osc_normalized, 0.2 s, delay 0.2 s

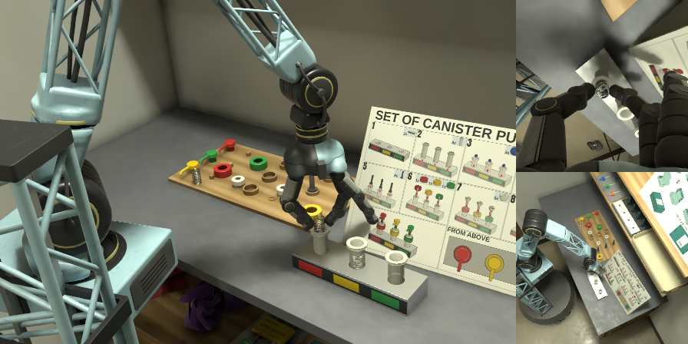R 369 -331 968, 0 -2 -100, 52 -85 1, 21, tips 0 -23 175, 30 102 174, 0 21 178, -30 100 175. Camera -602 -660 1637, 80 37 -48, 37 -92 -10

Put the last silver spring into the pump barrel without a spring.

[0.002, 0.002, 0.074, 0.000, 0.000, 0.000, 0.57, 0.000, -0.013, 0.000, 0.000, 0.050, -0.034, 0.000, 0.017, 0.000, 0.000, 0.037, -0.028]
